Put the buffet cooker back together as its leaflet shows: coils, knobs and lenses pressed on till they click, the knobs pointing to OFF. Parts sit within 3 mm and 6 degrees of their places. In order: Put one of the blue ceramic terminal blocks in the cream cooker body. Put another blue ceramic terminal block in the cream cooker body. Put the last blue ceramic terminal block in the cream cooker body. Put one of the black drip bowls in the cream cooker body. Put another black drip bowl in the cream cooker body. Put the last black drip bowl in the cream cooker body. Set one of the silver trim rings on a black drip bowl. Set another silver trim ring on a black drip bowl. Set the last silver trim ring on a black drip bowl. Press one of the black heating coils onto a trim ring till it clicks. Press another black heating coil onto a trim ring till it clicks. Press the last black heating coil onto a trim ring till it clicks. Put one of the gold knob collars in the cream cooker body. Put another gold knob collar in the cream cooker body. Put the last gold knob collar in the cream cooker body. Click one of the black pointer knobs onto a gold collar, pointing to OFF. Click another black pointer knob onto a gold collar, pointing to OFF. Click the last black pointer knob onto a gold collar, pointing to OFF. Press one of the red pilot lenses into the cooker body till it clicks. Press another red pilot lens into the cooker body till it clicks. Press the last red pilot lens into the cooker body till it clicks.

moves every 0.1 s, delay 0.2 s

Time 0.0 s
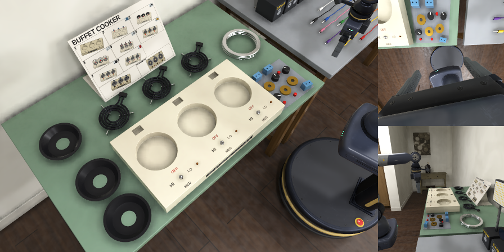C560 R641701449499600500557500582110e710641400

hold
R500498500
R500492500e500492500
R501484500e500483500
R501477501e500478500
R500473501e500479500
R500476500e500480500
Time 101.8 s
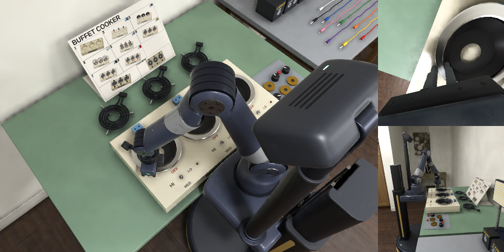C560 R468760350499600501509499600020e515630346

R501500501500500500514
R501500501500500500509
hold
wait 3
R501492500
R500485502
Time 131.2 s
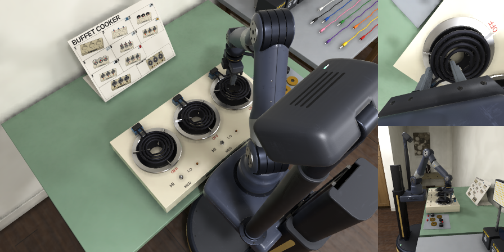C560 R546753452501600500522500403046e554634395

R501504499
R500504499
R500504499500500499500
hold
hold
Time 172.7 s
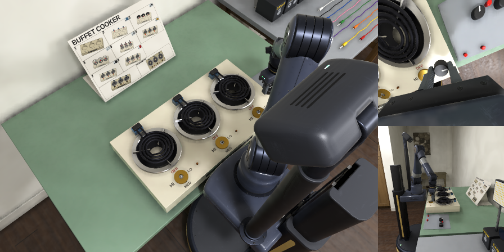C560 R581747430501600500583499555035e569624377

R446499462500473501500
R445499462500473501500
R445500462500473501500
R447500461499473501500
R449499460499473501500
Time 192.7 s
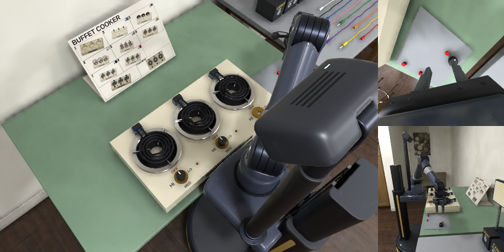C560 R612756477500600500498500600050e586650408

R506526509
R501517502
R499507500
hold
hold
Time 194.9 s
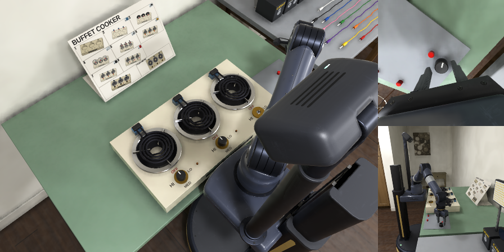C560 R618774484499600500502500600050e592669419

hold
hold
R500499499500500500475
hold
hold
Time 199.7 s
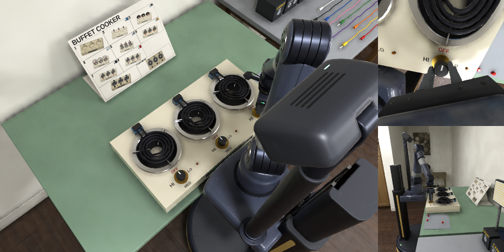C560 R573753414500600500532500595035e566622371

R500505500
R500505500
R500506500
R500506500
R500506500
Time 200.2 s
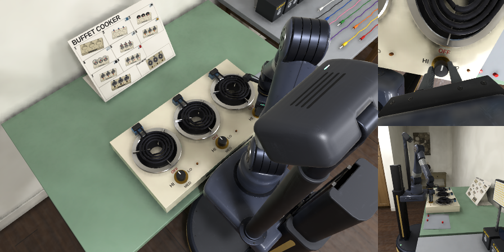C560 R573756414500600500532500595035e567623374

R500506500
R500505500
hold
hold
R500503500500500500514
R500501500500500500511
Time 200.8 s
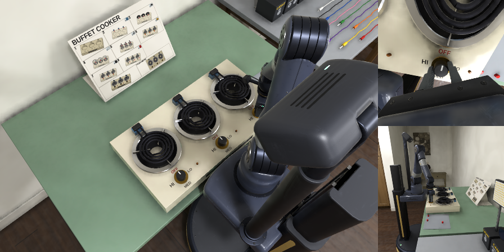C560 R573757414500600500532500595035e567624376

R500499500
hold
hold
hold
hold
hold
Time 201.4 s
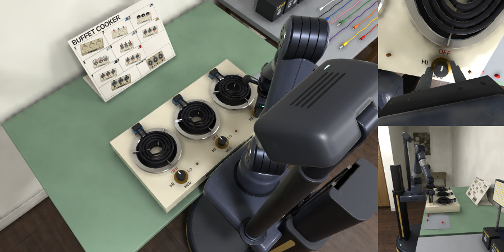C560 R573758414500600500532500595046e567624376

R500495500
R500488500
R503476502
R509467506500501500500
R519472512500502500500
R529485519500502500484
R538499525500502500500
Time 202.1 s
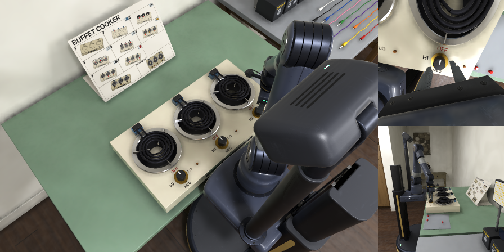C560 R575748415500600500533500594046e566621367

R544508529500503500500
R547513531500503500500
R544516529500503499500
R537526524500503499500
R528537518500502499500
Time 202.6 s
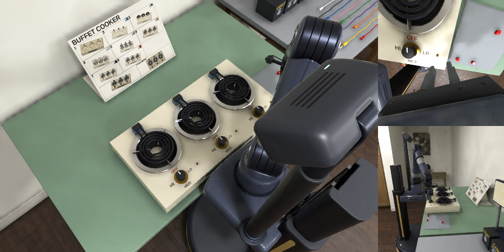C560 R598748430499600500538500593030e578627381

R517542511500502499500
R507539505500502499500
R502529501
R500518500
R499508499
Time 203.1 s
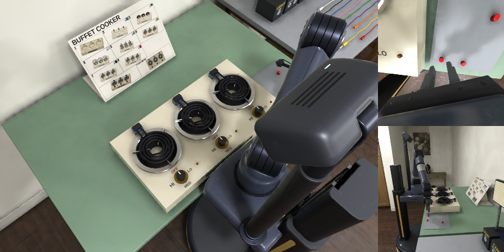C560 R609765437500600499541501591030e587638394

hold
hold
hold
hold
hold
hold
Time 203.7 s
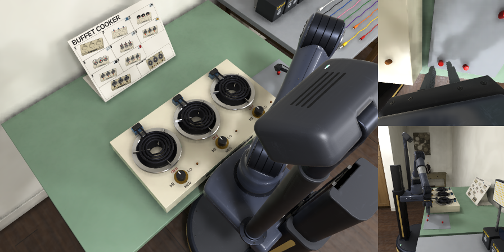C560 R609770437500600500542500591030e589641397

R500503500
R500507500
R500512500
R499514500
R499512499
R499508499
R500504499
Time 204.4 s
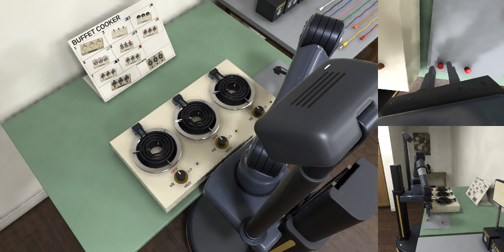C560 R609775438500600500542500591030e590643400

hold
hold
R500499500500500500478
hold
hold
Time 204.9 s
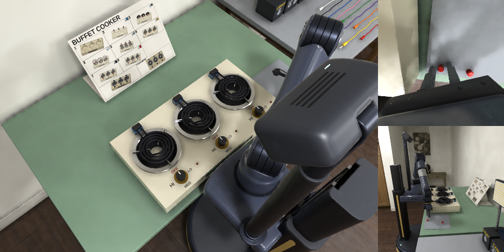C560 R609777438500600500542500591029e591645401

hold
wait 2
R499493499
R499483499
R497468498
R492456494
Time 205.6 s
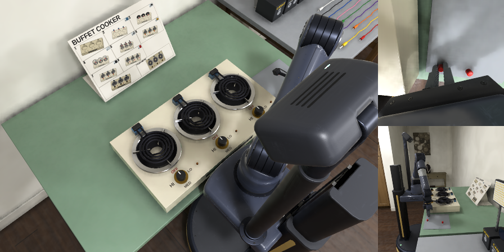C560 R609776438500600500542500591014e590644401

R482450486
R471454478
R460464470
R452477464
R448490461
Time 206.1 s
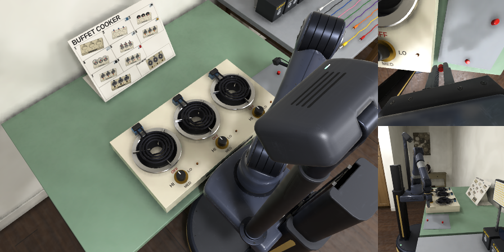C560 R601754432501600500542499591014e580629384

R445497459
R446501459
R447503459
R448505460
R452507464
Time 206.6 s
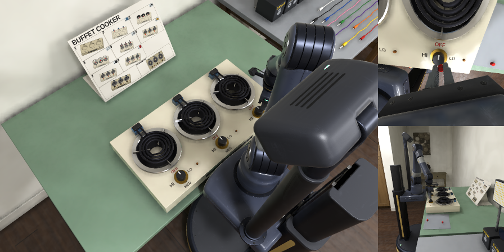C560 R574748411501600500542499591014e565620365

R461510471500500501500
R471511478
R483512488
R494510496
R499507499
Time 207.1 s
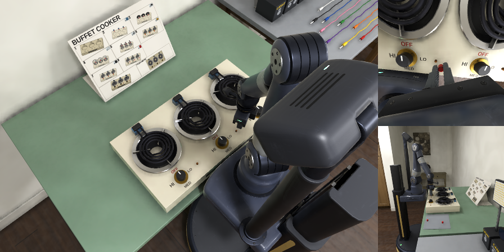C560 R551753393501600500541499591014e558618357

R500504500
hold
hold
hold
hold
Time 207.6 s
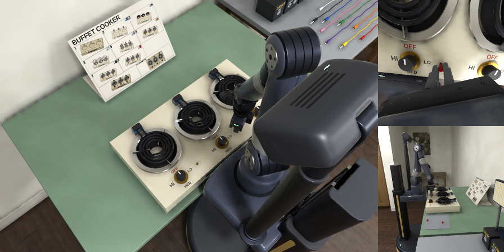C560 R549756392500600500542500591014e557619362

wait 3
R500501500
R499502500
R499504500
R500505500
R501505500
R501505500
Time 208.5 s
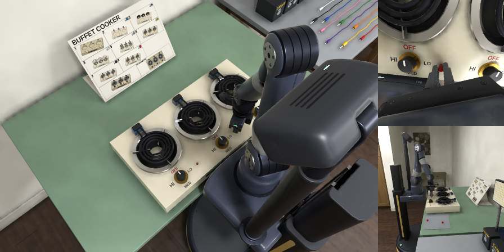C560 R549758392500600500541500591014e556620364

R500505500
R500506500
R500506500
hold
hold
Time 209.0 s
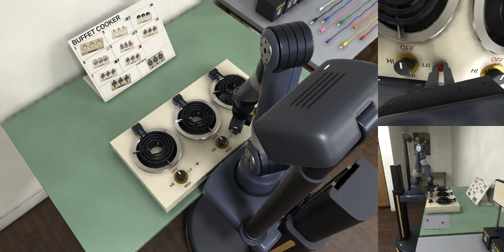C560 R549760392500600500542500591014e555621368

R500502500500500500515
R500500500500500500511
hold
hold
hold
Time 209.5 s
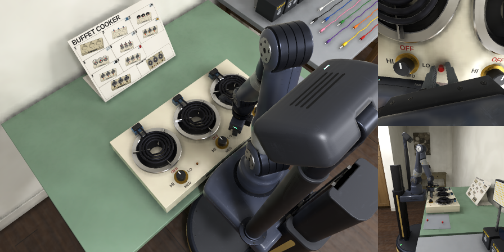C560 R549760392500600500541500591025e555621368

R500494501
R501487501
R508478505
R516474512
R530478523
R543486533500500500505
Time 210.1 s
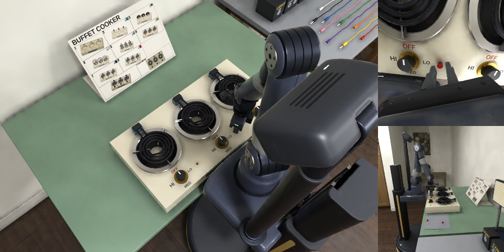C560 R550755393500600500541500591025e558619360

R550496539
R553503540
R554506541
R554508541
R555509541
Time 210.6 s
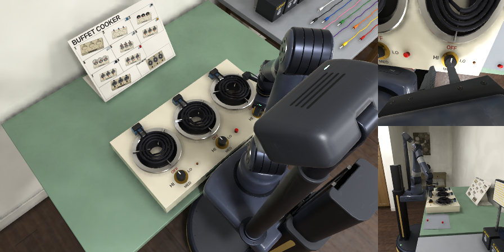C560 R575749413499600500542500591030e568621368

R554509540
R554510541500501499500
R552512540
R550518539
R546524535
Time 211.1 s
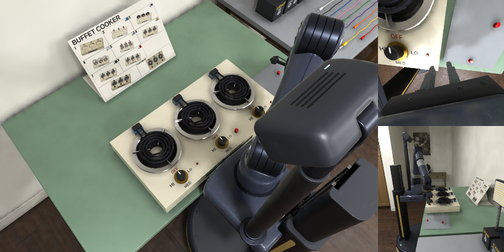C560 R605753435499600500542501591030e583632387

R534531526
R520533516
R508527507
R502517502
R499508500
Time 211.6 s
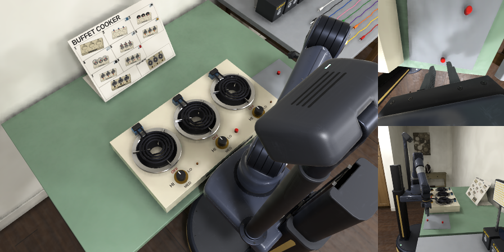C560 R623766448500600499542501591030e594645399

hold
R499501499
hold
hold
hold
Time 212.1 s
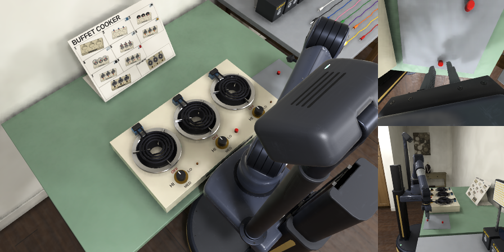C560 R623770449500600500542500591030e596648402

hold
R500503499
R500507499
R499511499
R499513499
R499512499
R500508500
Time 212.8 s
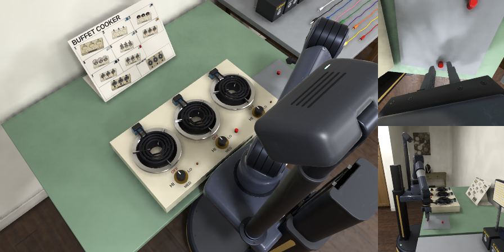C560 R623773449500600500542500591030e597649403

R500503500
hold
R499499499500500500477
hold
hold
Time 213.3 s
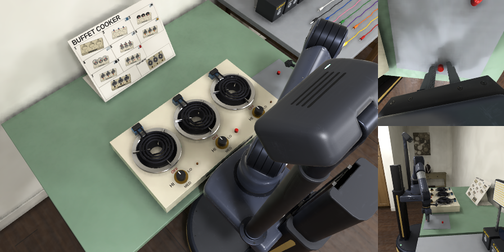C560 R623777449500600500542500591030e598652405

R500500499
hold
hold
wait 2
R499493500
R498485499
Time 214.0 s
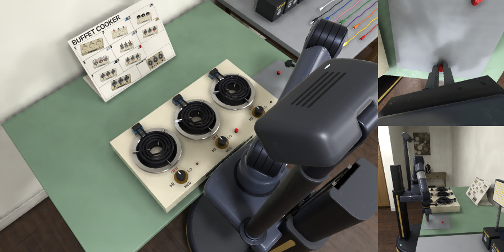C560 R623777449500600500542500591014e598652405

R491475494
R483468489
R473467483
R465471478
R461475475
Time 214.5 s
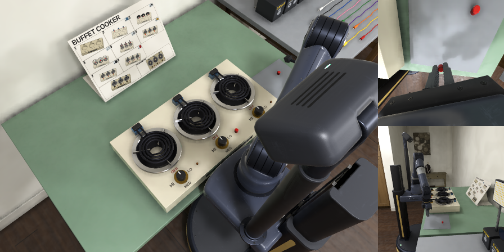C560 R618766446500600500542500591014e593644399

R459478475
R460482475
R461486476
R469493480
R477500486
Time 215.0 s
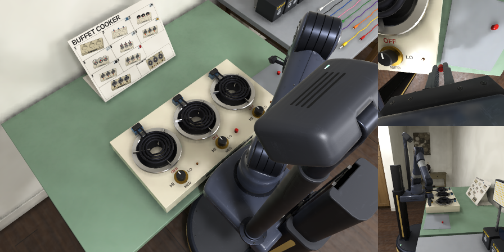C560 R597754432501600500542499591014e579630385

R488506492
R495508497
R499506500
hold
hold
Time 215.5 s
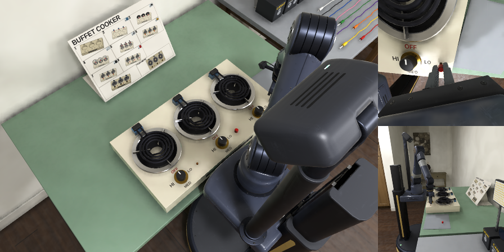C560 R588755427500600500542500591014e574627382

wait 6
R500501499
R500503499
R500505499501500500500
R500505499
R500505500
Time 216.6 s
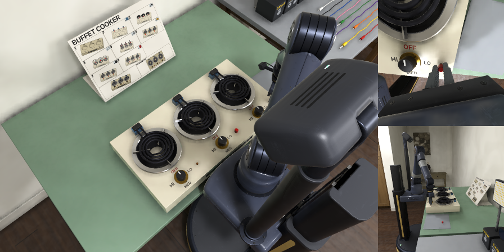C560 R588757427500600500542500591014e574627383

R500506500
R500506500
R500505499
R500505499
hold
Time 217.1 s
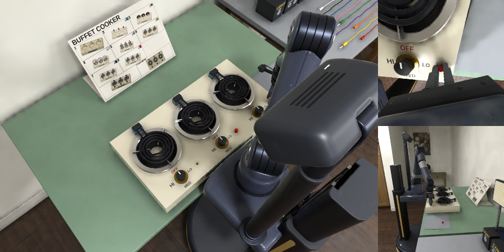C560 R588760427500600501542499591014e575629385

hold
R500502500500500500514
R500500500500500500511
hold
hold
hold
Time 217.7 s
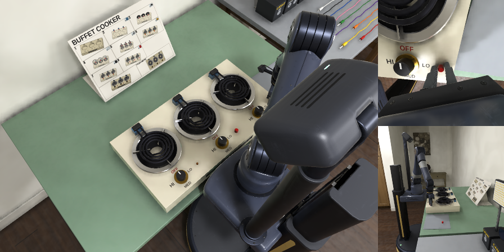C560 R588760427500600501542499591025e575629386

R500494499
R500488501
R503480508
R507476518
R513481532
R517492544499500500505
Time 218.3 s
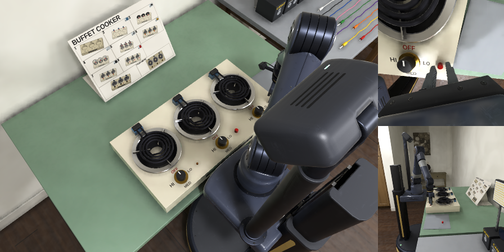C560 R589753430500600501542499591025e574627381

R520502551
R520508552
R520512551
R519515550
R519519549
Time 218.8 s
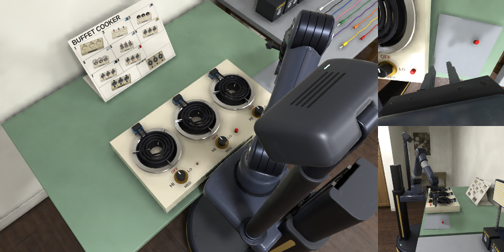C560 R598751452500600500542500591030e579635394

R518522546
R515526537
R510529526
R505524513
R502515503
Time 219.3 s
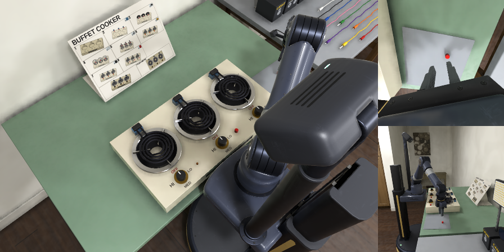C560 R608762477500600499542501591030e586655412

R500507499
hold
hold
hold
R500499500
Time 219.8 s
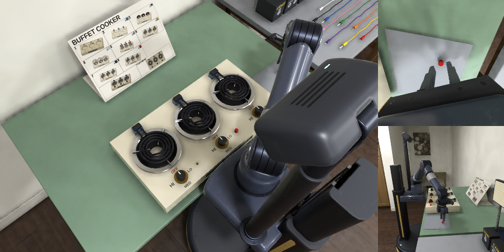C560 R609770480500600500542500591030e587661416

hold
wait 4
R499499498
hold
hold
hold
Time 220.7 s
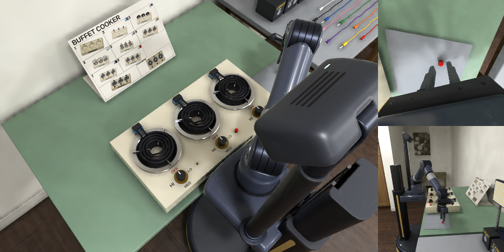C560 R609770480500600500542500591030e587661416

R500502499
R500506499
R500511499
R499514499
R499512499
R500508499
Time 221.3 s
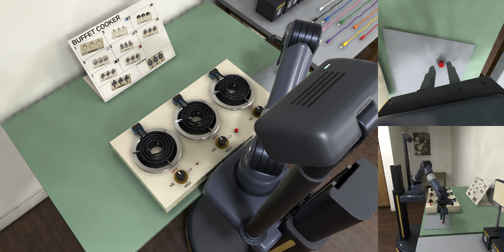C560 R609773480500600500542500591030e587663417

hold
R500500499
R499499499500500500478
hold
hold
hold
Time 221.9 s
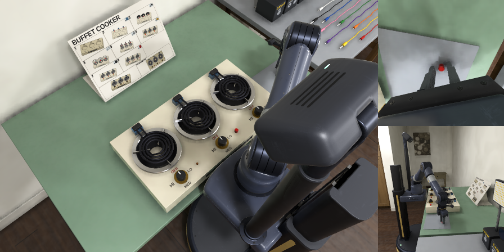C560 R609777480500600500542500591030e588665418

hold
hold
hold
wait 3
R500492499
R500483499
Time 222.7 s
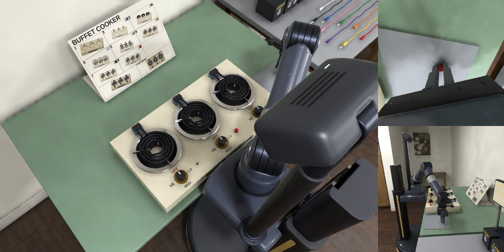C560 R609777480500600500542500591014e588665418

R497470496
R492460491
R483454479
R474457468
R466467459
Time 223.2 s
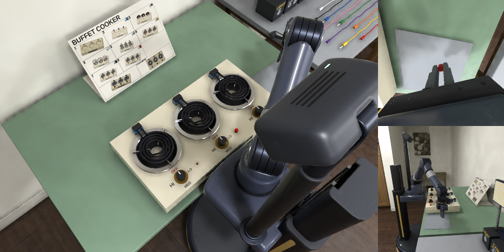C560 R607763477500600500542500591014e586657414

R462478453
R460488449
R458493448
R457495448
R458495448
